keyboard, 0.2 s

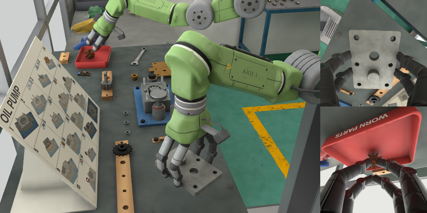R -286 538 1314, -55 81 20, -33 0 -94, 4, tips 18 -9 146, 18 11 146, -18 4 146, -18 -6 146. L 52 497 537, 0 100 0, -74 0 -67, 78, tips 19 47 147, 18 -46 147, -18 -46 147, -18 47 147. Base. Camera 606, -1 54 84, 100 2 0

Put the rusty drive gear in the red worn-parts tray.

R> d7 f8 s2 x4 L> x15
